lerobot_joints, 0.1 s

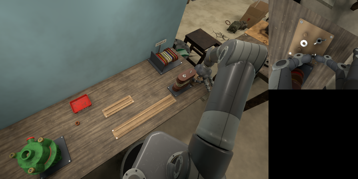R joints -6 59 -4 76 -9 52 83, 716 38 18, 0 0 -100, -11 -99 0, 10, tips 0 -18 158, 30 124 157, 0 15 161, -30 121 160. Torso joints 793. Base. Head 29 60. Camera -2 189 845, 44 24 -87, 49 -87 0
{"j1.pos": -5.6, "j2.pos": 58.9, "j3.pos": -3.7, "j4.pos": 76.3, "j5.pos": -9.3, "j6.pos": 52.5, "j7.pos": 83.1, "grip.pos": 7, "thumb_x.pos": 0.0, "thumb_y.pos": -18.3, "thumb_z.pos": 158.3, "index_x.pos": 30.3, "index_y.pos": 124.2, "index_z.pos": 157.1, "middle_x.pos": 0.0, "middle_y.pos": 15.0, "middle_z.pos": 160.5, "ring_x.pos": -30.3, "ring_y.pos": 121.2, "ring_z.pos": 160.1, "t1.pos": 793.2, "forward.pos": 0.0, "left.pos": 0.0, "turn_left.pos": 0.0, "pan.pos": 29.1, "tilt.pos": 60.1}

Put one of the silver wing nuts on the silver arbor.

{"j1.pos": -5.6, "j2.pos": 58.9, "j3.pos": -3.7, "j4.pos": 76.3, "j5.pos": -9.3, "j6.pos": 52.5, "j7.pos": 83.1, "grip.pos": 0, "thumb_x.pos": 0.0, "thumb_y.pos": -16.5, "thumb_z.pos": 156.6, "index_x.pos": 30.3, "index_y.pos": 118.1, "index_z.pos": 162.7, "middle_x.pos": 0.0, "middle_y.pos": 10.7, "middle_z.pos": 157.8, "ring_x.pos": -30.3, "ring_y.pos": 119.7, "ring_z.pos": 161.2, "t1.pos": 793.1, "forward.pos": 0.0, "left.pos": 0.0, "turn_left.pos": 0.0, "pan.pos": 29.0, "tilt.pos": 60.1}
